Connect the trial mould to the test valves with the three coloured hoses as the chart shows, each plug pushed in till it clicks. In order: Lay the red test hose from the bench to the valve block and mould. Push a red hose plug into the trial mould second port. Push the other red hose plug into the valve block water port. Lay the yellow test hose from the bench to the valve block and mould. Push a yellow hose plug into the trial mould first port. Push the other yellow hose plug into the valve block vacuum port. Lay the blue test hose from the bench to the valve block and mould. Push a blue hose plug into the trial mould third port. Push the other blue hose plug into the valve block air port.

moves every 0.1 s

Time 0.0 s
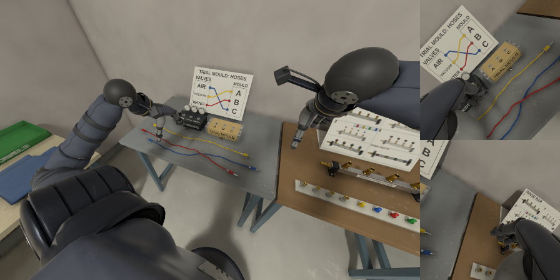C546 R566568325500600500559500581096t515488623i521606624m504606625r487607622l472604602e611528250 L462592353500600500441500419096t515512623i521394624m504394625r487393622l472396602e392590300

hold
B501500504
B504500514
B508500529
R499500502 L499501501 B512500542
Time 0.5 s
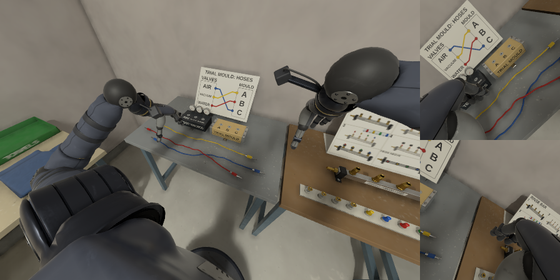C546 R566568325500600500559500581096t515488623i521606624m504606625r487607622l472604602e611528248 L462592353500600500441500419096t515512623i521394624m504394625r487393622l472396602e393590302

B515501554
B518501563
R499500501 L499500500 B520501570
R499500500 B521501573
L499500500 B521502576
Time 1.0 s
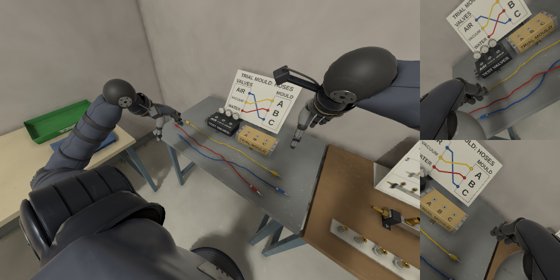C546 R565568325500600500559500581096t515488623i521606624m504606625r487607622l472604602e611528250 L462592353500600500441500419096t515512623i521394624m504394625r487393622l472396602e392590300

L499500500 B520502574
B519501568
B518501559
B515501551
B511501540
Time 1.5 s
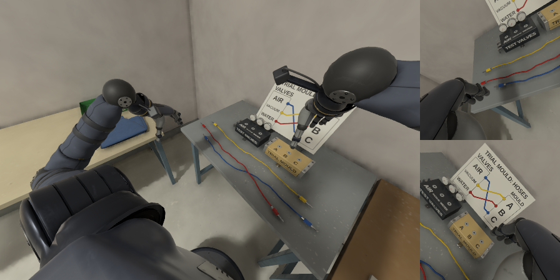C546 R565568325500600500559500581096t515488623i521606624m504606625r487607622l472604602e611528248 L462592353500600500441500419096t515512623i521394624m504394625r487393622l472396602e393590301

L501499499 B507500526
R500499498 B504500512
R502499497 L502499499
L502499499
R501500499
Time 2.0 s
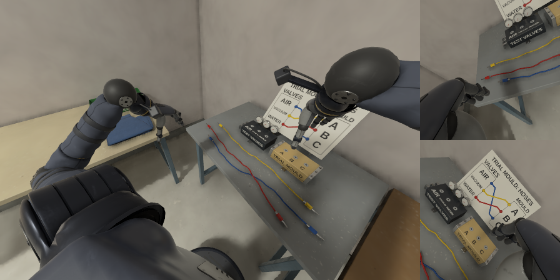C546 R566568324500600500559500581096t515488623i521606624m504606625r487607622l472604602e611528250 L462592353500600500442500419096t515512623i521394624m504394625r487393622l472396602e392590301

hold
hold
hold
hold
hold
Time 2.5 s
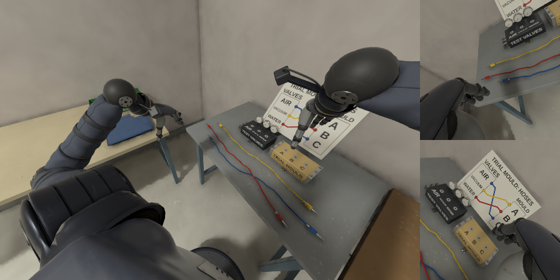C546 R566568324500600500559500581096t515488623i521606624m504606625r487607622l472604602e611528250 L462592353500600500441500419096t515512623i521394624m504394625r487393622l472396602e392590300

R500501500 L500501500
R500505500e500505500 L500505500e500505500
R500511500e500512500 L500511500e500511500
R500517500e500518500 L500517500e500517500
R500523500e500521500 L500523500e500522498
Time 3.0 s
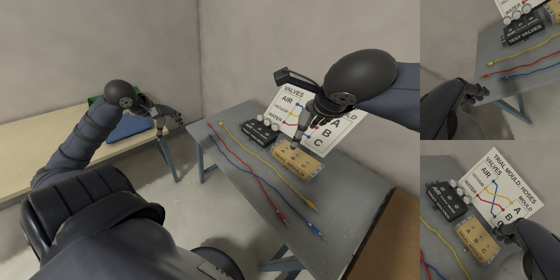C546 R566569325500600500559500581096t515488623i521606624m504606625r487607622l472604602e611527250 L462592353500600500441500419096t515512623i521394624m504394625r487393622l472396602e392589300

R500526500e501523500 L500526500e500525497
R500523500e501522500 L500523500e500523499
R500522500e500521500 L500522500e500522499
R500521499e500521500 L500521500e500521500
R501521499e500521500 L500520499e500521500
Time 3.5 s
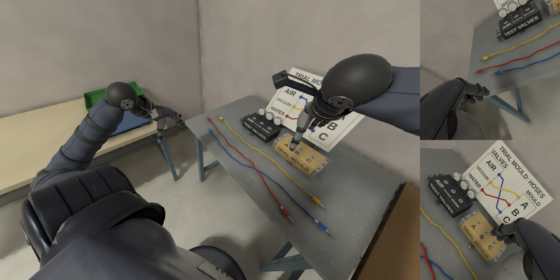C546 R566570324500600500559500581096t515488623i521606624m504606625r487607622l472604602e611528250 L462594353500600500441500419096t515512623i521394624m504394625r487393622l472396602e392590299

R501520500e500521500 L500519500e500520500
R500518500e500519500 L500518500e500519501
R500519500e500520500 L500520500e500520500
R500519500e500520500 L500519500e500520501
R500520500e500520500 L500520500e500520501
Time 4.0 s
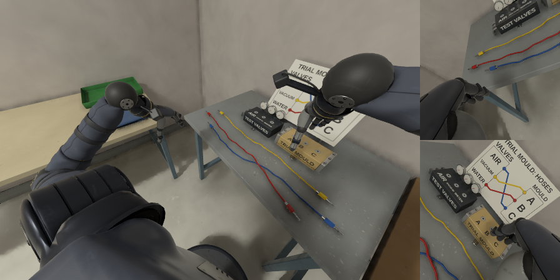C546 R566570324500600500559500581096t515488623i521606624m504606625r487607622l472604602e612528250 L462593353500600500441500419096t515512623i521394624m504394625r487393622l472396602e392590299

R500521500e500521500 L500521500e500521500
R500520500e500520500 L500519499e500520501
R500514500e499517500 L500514499e500517504
R500507499e499510500 L500507500e500509504
hold
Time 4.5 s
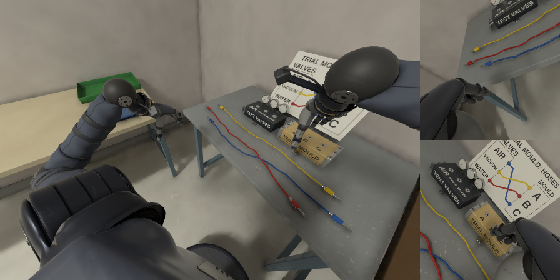C546 R566568324500600500559500581096t515488623i521606624m504606625r487607622l472604602e611528250 L462591353500600500442500419096t515512623i521394624m504394625r487393622l472396602e392590300

hold
hold
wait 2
R500500500 Lm500502500
Li498500500m500519499r500511501l500502501
Li496500500m500544485r500542494l502524507
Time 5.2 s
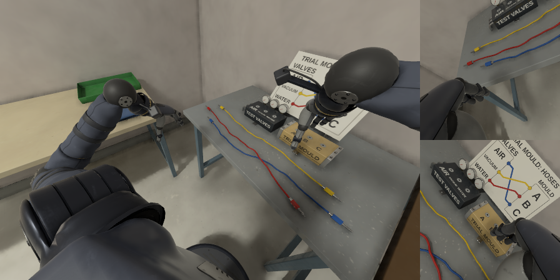C546 R566568324500600500559500581096t515488623i521606624m504606625r487607622l472604602e611528250 L462592353500600500441500419096t515512623i521394624m504399625r487396622l472396603e392590300

Li495500500m501555462r502563467l506554496
Lm502541456r503551448l507561468
Li498500500m502518469l505539455
R500500500 Lm501504487l501511465
Lm500501494l500499484
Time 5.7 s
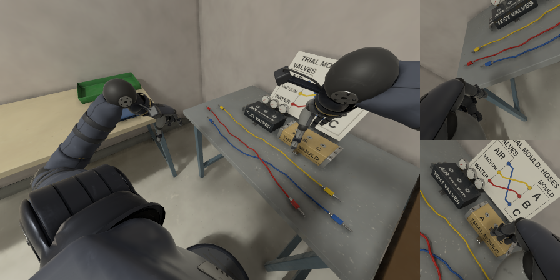C546 R566568324500600500559500581096t515488623i521606624m504606625r487607622l472604602e611528250 L462592353500600500441500419072t515512623i516395624m506456579r490460571l479462566e392590300

Lm500500495r500499495l500499494
Rm500498500 Ll501500497
Ri498500500m500481499r500489501l500498501
Ri496500500m500456485r500458494l502476507 Lr500500499
Ri495500500m502445462r502437467l506446496
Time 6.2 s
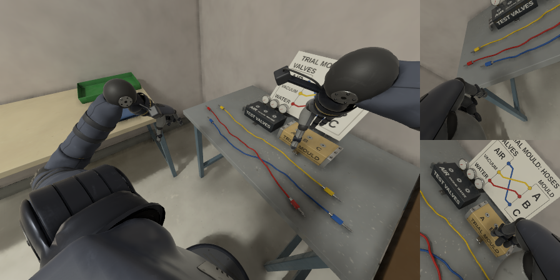C546 R566568324500600500559500581096t515488623i520606624m504594625r487600622l472602603e611528250 L462592353500600500441500419072t515512623i516395624m506456574r490459566l479461560e392590300

Rm502459456r503449447l507439468
Ri498500500m502482469r502476457l505461455
Rl501489465
Rm500499494r500500496l500501484
Rm500500495r500500498l500501494
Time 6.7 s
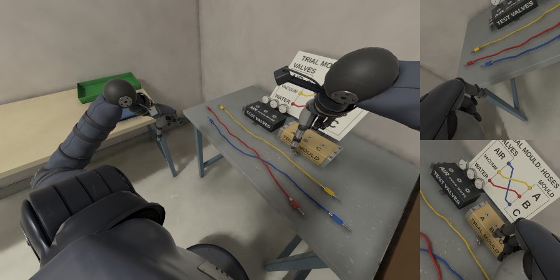C546 R566568324500600500559500581072t515488623i516605624m506544578r490539571l478539563e611528250 L462592353500600500441500419072t515512623i516395624m506456574r490460566l479461560e392590300

Rr500501495l501500497 L501500500
L502500501
L503501504500500499500
L504503508500501498500e504504503
L506504511500501498500e507507506
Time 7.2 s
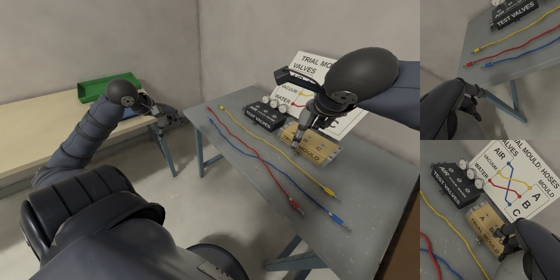C546 R566568324500600500559500581072t515488623i516605624m506544574r490540566l479539560e611528250 L463592355501600500441500419072t515512623i516395624m506456574r490460566l479461560e393590301

L509505513500501497500e508506508
L512506516500501497500e508506509
L513507518501502497500e510506510
L516508521501502497500e512506512
L518510523501502497500e514507514
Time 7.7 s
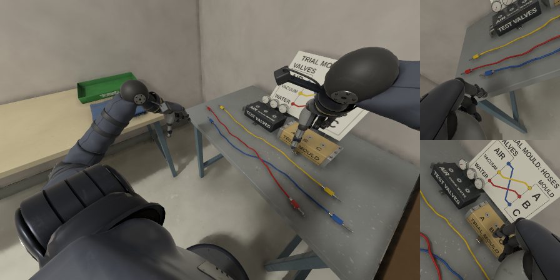C546 R566568324500600500559500581072t515488623i515605624m506544574r490540566l479539560e611528250 L470596364506600500439504421072t515512623i515394624m506456574r490460566l479461560e398593307

L520511524502503497500e515506515
L522512526502503498500e516505516
L524512527503503499500e518504518
L526513528503503500500e518503518
L527515528504504500500e519501519
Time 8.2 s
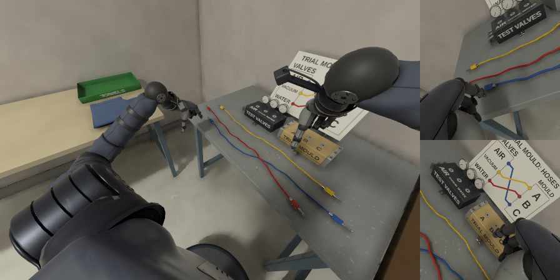C546 R566568324500600500559500581072t515488623i515605624m506544574r490540566l479539560e611528250 L482602378508600502435507425072t515512623i515394624m506456574r490460566l479461560e407595317

L528514529505504501500e520499519
L528514529506504503500e521497520
L527513530507504505500e520494520
L526513530508505506500e520492520
L524511530509505507500e519490519
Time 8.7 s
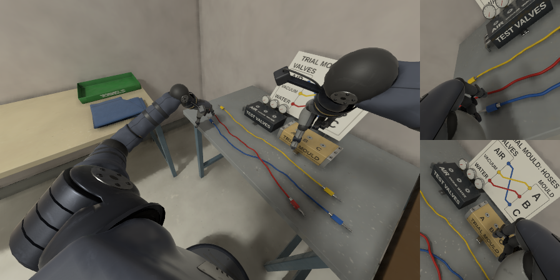C546 R566568324500600500559500581072t515488623i515605624m506544574r490540566l479539560e611528250 L497610395502599512428509431072t515512623i515394624m506456574r490460566l479461560e418592328

L521509530510504507500e518487519
L517506530511504508500e516485518
L514504530512505510500e516485516
L510502530512504510500e515483515
L507499530512504510500e514482514
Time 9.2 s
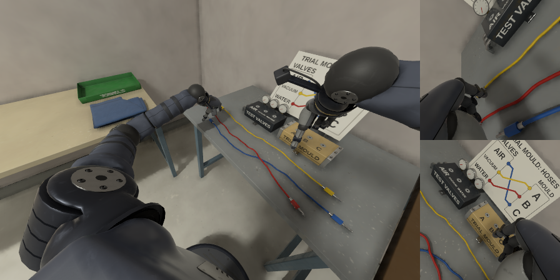C546 R566568324500600500559500581072t515488623i515605624m506544574r490540566l479539560e611528250 L505613412487594531421509439072t515512623i515394624m506456574r490460566l479461560e428584337

L503496530512503511500e513481513
L500493530512503511500e511481511
L498491528511503510500e510481510
L496490526511502510500e508482508
L494489524510502509500e507484507
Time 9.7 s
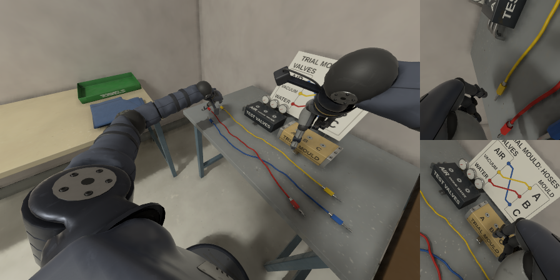C546 R566568324500600500559500581072t515488623i515605624m506544574r490540566l479539560e611528250 L504609429471581551417505445072t515512623i515394624m506456574r490460566l479461560e434574343

L493488522509502508500e506486506
L492488519508501508500e505487505
L493489516507501507500e504488504
L494491512505501505500e503491503
L496493509504500503500e503495502
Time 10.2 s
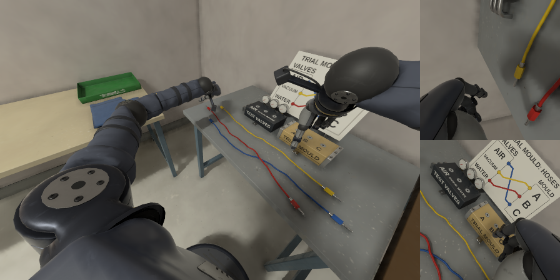C546 R566568324500600500559500581072t515488623i515605624m506544574r490540566l479539560e611528250 L500603438463570561415501448072t515512623i515394624m506456574r490460566l479461560e437567346

L497495505503500502500e501497501
L499498502e499497500
Le499498500
hold
hold
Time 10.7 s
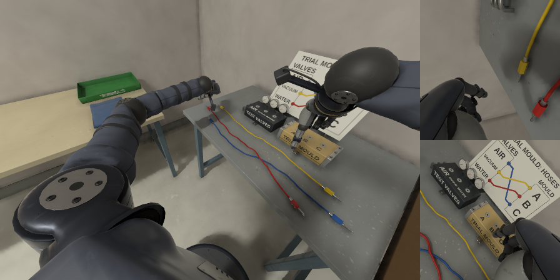C546 R566568324500600500559500581072t515488623i515605624m506544574r490540566l479539560e611528250 L499602440461567563415500448072t515512623i515394624m506456574r490460566l479461560e437566346

R502507492498502498500t500505501i500496501 L500501500t500495501i500504501
R504515484495503496500t500512501i500489501 L500504500t500488501i500511501
R506522477492506494500t500512501i500489501 L500507499t500488501i500511501
R507527474489508491500t500511499i500487495 L500508499t500489499i500514495
R506528476488509490500t500510493i500487488e490491508 L500509500t500490493i500513488
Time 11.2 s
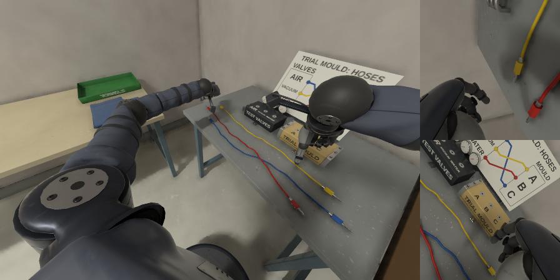C546 R569579314510599486566504575049t515503624i516588623m506544574r490540566l479539560e611529251 L499605440461567563415500448048t515497624i516412623m506456574r490460566l479461560e437567346

R505526480488509490500t500513485i500486483e484481509 L500509500t500487485i500514483
R504525482488509490500t501511484i501489487e480478511 L500508500t501489484i501510487
R504525483488509490500t501511489i501490494e477481514 L500507500t501490489i501510494
R504525485488509490500t501512495i501491499e478492517 L500507500t501488495i501509499
R504525487487509490500i501495500e477498520 L500508500i501505500
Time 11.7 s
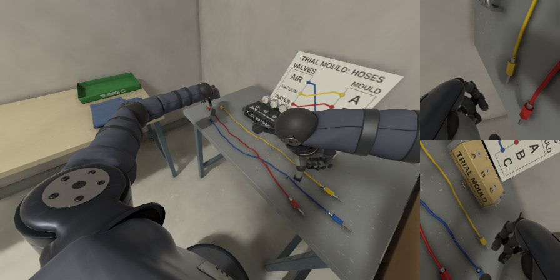C546 R572592304523590462579505561020t517522607i517570608m506544574r490540566l479539560e601520257 L499609440461567563415500448021t517478607i517430608m506456574r490460566l479461560e438569346

R504527487487509490500t500503499i500497500e476501521 L500508500t500497499i500503500
R503527488488509490500e478509521 L500508500
R502530488488509490500t500499500e481520522 L500509499t500501500
R503533489488509491500e487531521 L500509500t500499500
R503532490490507492500t500503499i501495498m500500499r500500499l500500499e494538517 L500509500t500497499i501505498m500500499r500500499l500500499
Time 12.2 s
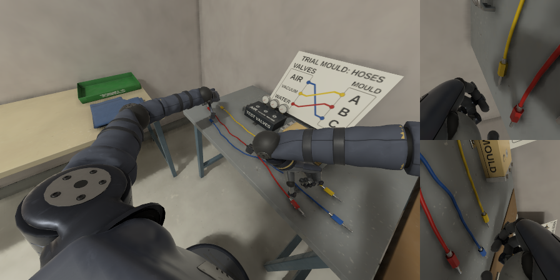C546 R574608296529574439589503546018t517524606i517569608m506544574r490540566l479539560e591528269 L499614440461567563415500448017t517476606i517431608m506456574r490460566l479461560e438570345

R502529492493505493500t500502500i500499500m500500501r500501500e498539512 L500509500t500498500i500501500m500500501r500500499
R502523494495504495500t501504499i501496499m500500499r500500499e498531508 L500507499t501496499i501504499m500500499
R501516496497503497500t501501501i500502501m500500501r500500501 L500504499t501499501i500498501m500500501r500500501
R500509498 L500502500r500500501
R500503499499500500500
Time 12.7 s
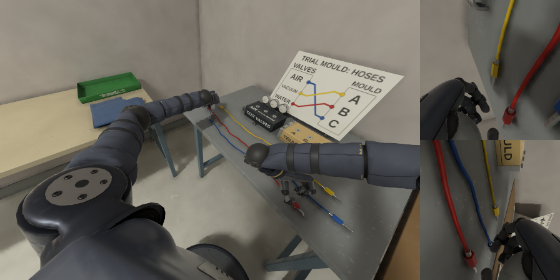C546 R574617294530567432591500541014t518526607i518568608m506543574r490540566l479539559e589542273 L499617440461567563415500448014t518474607i518432608m506456574r490460566l479461559e438572345

hold
R500500500500500500500
L500500499
R500505499 L501505499
R500510499 L501510500
R500514499e501514501 L501514500
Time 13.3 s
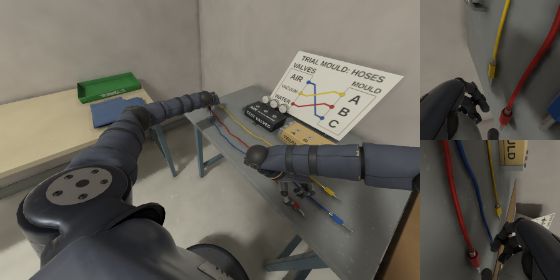C546 R574619294530567432591500541015t518526607i518568608m506543575r490540566l479539559e589543273 L499619440461567563415500448015t518474607i518432608m506456574r490460566l479461559e439573345

R500515500e501516501 L501516500500501500500
R500514500e502515500 L501514500
R500510500 L500510500
R500507499 L500507499
R500505499t500504499i500496500 L500504499t500495499i500504500
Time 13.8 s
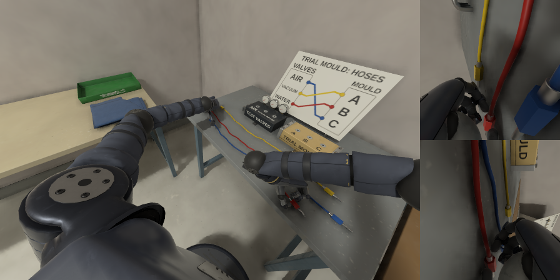C546 R574625294530567432591500541014t517527607i518568608m506543575r490540566l479539559e589550273 L500625440462567564414500448015t517474607i518432608m506456574r490460566l479461559e440575345

R500504500t500505500i500495500 L500503500i500505500
L500504500t501495500
Ri501495500 Li501505500
Li501505500
Rt501501500i501495500 Li501505500
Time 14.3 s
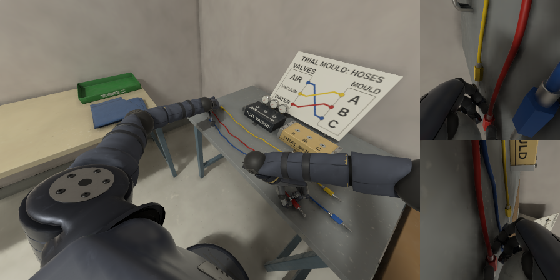C546 R574625294530567432591499541008t516531606i518564608m506543574r490540566l479539559e589550274 L500625441462567564414501448006t517468606i518438608m506456574r490460566l479461559e440576345

Rt501502500i501495500 Lt501498500i501505500
Lt501499500i500501500
Rt501503500i501495500 Lt502492496i502509495m500500498r500500498l500500499
Rt501498500 Lt503482489i504518488m500500497r500500497l500500498
Rt502507496i502491496m500500498r500500498 Lt504476484i505523483m500500497l501500497
Rt503517490i504483489m500500497r500500497l501500498 Li505522485m500500497r500500497
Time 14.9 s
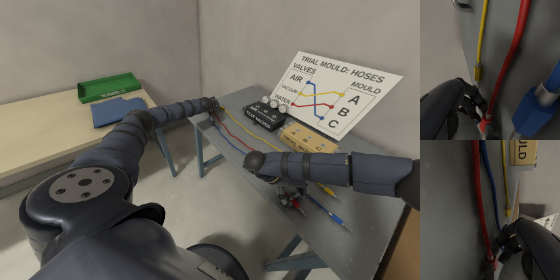C546 R575625294531567432591499541005t517533606i518561607m506543574r490540566l479539559e589550274 L500626441462567564414501448002t518465604i518441606m506456572r490460564l479461557e440576345

Rt504525484i505477484m500500497 Lt503477486i505523485m500500497r500500497l501499497
Rt504523486i505478486m500500497r500500497l501501497 Lt503478487m500500497
Rt503523486i505478486m500500497r500500497 Lm500500497r500500497l500500498
Rt503522487m500500497r500500497l501500498 Li505523483m500500497r500500497l500500498
R500501500m500500497r500500497l500500498 L499502501
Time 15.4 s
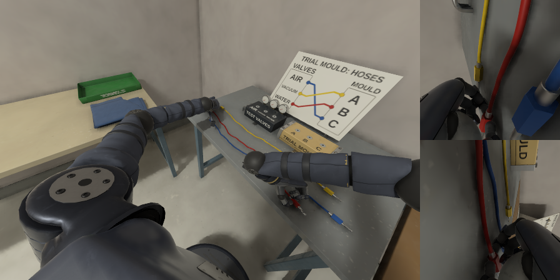C546 R574626294530567432591500541001t518536604i518560607m506543569r490540562l479540555e589550274 L500625440462567564414501448001t518464605i518440607m506456567r491460560l479461554e440576345

R500497500i505477485m500500497l500500498 L499497501m500500497r499499497l500499498
R500492500501500501500i505477484m500500497r500501497l500500498 L500492501498499500500
R500486500505500503500t502520487i505478485m500500497l500501498 L500485501495499497500t502480487i505523484m500499497
R501483499510501505500t501517490i504482488m500500497r500501497l500501498e511475491 L500483500491499494500t500483490i504519488r500499498l500499499
R501485499514501506500t500512493i503485491m500500497r500501497l500501498e511468489 L499485499487498492500t499487493i503515491m500499497l500499498
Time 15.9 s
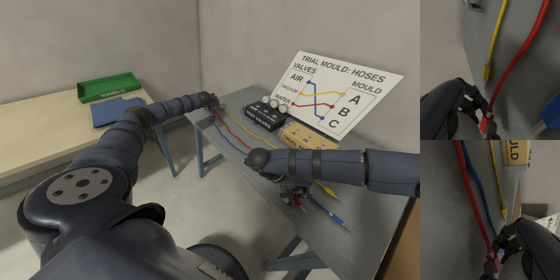C546 R574621294527573438591501541000t519536605i518560607m506544564r490541558l479540552e592544271 L500621440464573558415500447001t519464605i518441607m506455563r490459557l479459551e440572345

R500488499516502507500t499508495i502489494m500501498l500501498e514472486 L501488498485497490500t499492496i503512494m500499498
R499489500517503507500r500501499 L502488498485497490500t499490495i502513493m500499499r500498499l500499499
R500489500517503507500t500512494i503487493m500502500r499502500 L503489497485497490500t500491495i502512493l500499500
R501490499517503507500t500509495i502490494m500501500r499502500l500501500 L504489495485496489500i501511493m500500501
R502490500517504507500 L505489494485495489500l500500501
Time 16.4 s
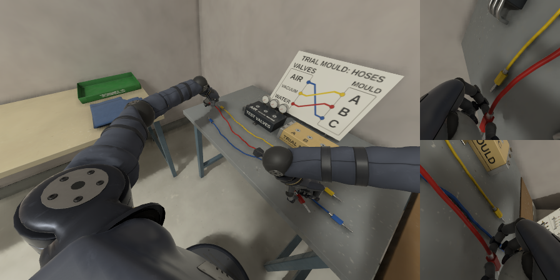C546 R573616295516590460593500537002t517535605i521559607m506545562r490542556l478541550e601533262 L501616438475590536418500443003t518465606i519441608m506454561r490457555l478458550e443568347

R504490501517504507500 L506490495485495489500
R506490503516504506500 L508491495486494489500
R507491504516505506500 L510491495486494489500
R508491505517505506500 L511490495486493489500
R510491506517505505500 L512491494487493489500
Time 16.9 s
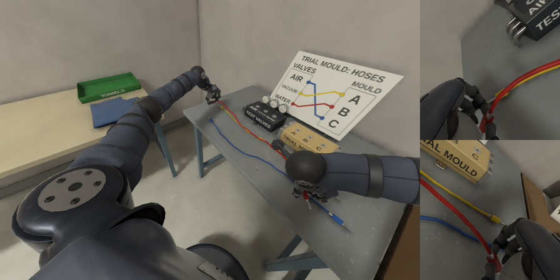C546 R576610298502600493596500529003t517535605i518559607m506545562r490543556l478542550e611531251 L507611434495600505425500434003t518466605i518441607m506455562r490457555l478458551e450566348

R512492507517505504500 L514491494488493488500
R513492508517505504500 L515491494488493488500
R513492508517505504500 L515491495488493487500
R514492509517505504500 L516492495489493487500
R515492510516505504500 L517492494489492487500
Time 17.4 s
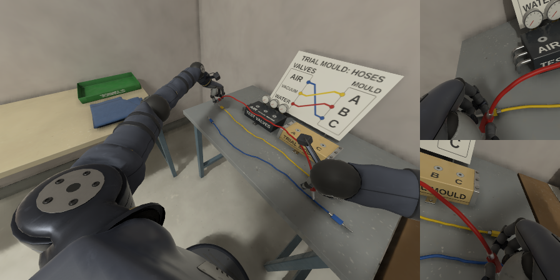C546 R583606303495597524598500519003t517535605i518559607m506545562r490543556l478542550e619532240 L516606430519597484435500424003t518466605i518441607m506455562r490457555l478458551e456565349

R516492511516506504500 L518492493488492488500
R516492512516506504500 L519492493488492488500
R516492513516506505500 L521492493489492488500
R516492515516507505500 L521492492488491489500
R516492517515507505500 L524492489488490489500e497506499
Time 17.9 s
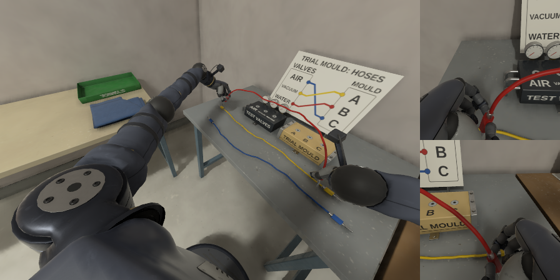C546 R591601311492585552600504508003t517535605i518559607m506545562r490543556l478542550e624536231 L527601425543585469447496415003t518466605i518441607m506455562r490457555l478458551e460566349

R516491522514508505500 L529492485489489489500e490508499
R515490529513509505500 L534491480490488490500
R514490535512509504500 L539490476491488492500
R512491538509509504500t502511495i502489493e491503521 L543491472493488494500t501489495i503513492r500500501
R512492540505508503500t502513494i503486491e488500525 L545492472495489496500t501486493i503515490
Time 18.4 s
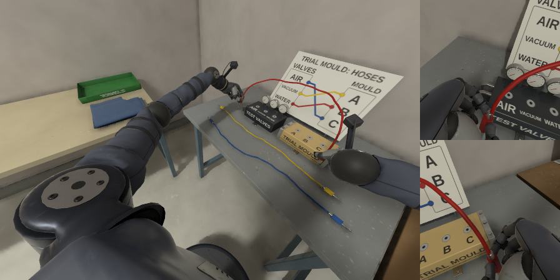C546 R599596326495571570599512496003t517535605i518559607m506545562r490543556l478542550e623540235 L545596416561571466463488408003t518466605i518441607m506455562r490457555l478458551e455571348

R513494542502507502500t503516492i504484489e485500528 L547493474497490499500t501484491i504517488
R514496544500507501500t503518490i504482488 L549495477499491500500
R515497545500506500500t503521488i505480486 L552497479500492500500t500488495i502513492r499499499l500500499
R516499545501504498500t502522486i505478483 L552499483502494499500t500491496i502511493
R516501545503503495500 L552501487504495496500r500500499l501500500
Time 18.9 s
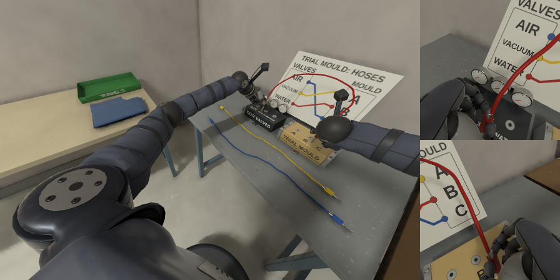C546 R607594350502569572598514484002t518536605i518559607m506545562r490543556l478542550e614541251 L571594403568569475479486403003t517465605i518441607m506455562r490456556l478458550e468570347

R516504538504503492500 L545504492505496493500t501489495i503513492
R513507524505501491500 L530508499506498492500t501486493i503515490
R510509512506500491500 L515509504506500492500t502484491i504517488e508508496
R506507504505500493500 L506507504505500493500t502481490i504519487
R501505501504500495500t501519489i504480486 L502504501503500495500
